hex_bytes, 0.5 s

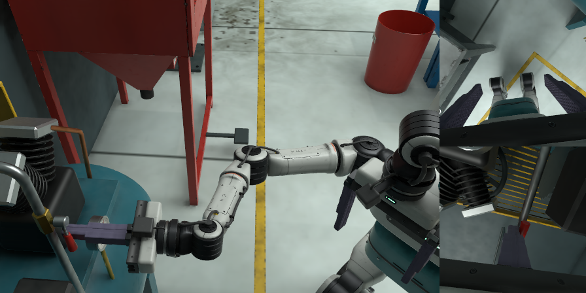R -283 632 439, -100 -8 2, -2 12 -99, 0. L 271 614 393, 0 100 0, -65 0 76, 128. Camera 1596, 0 68 73, 100 0 0

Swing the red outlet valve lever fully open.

7FA78B4B5800800800AFF800800800800800800000
